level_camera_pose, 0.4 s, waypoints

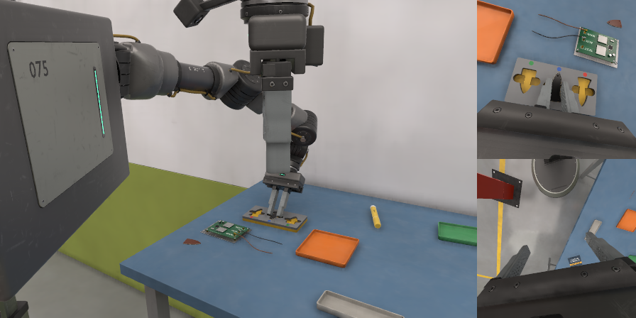R 34 99 380, 0 100 0, 4 0 100, 110. L 91 463 991, -32 79 -53, -86 0 51, 18. Base. Camera 488, -1 29 96, 100 3 0
R509525345500600500504500600110 L523616498468579447414500551018 B500500500

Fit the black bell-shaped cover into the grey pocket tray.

L522615498468579447414500551016
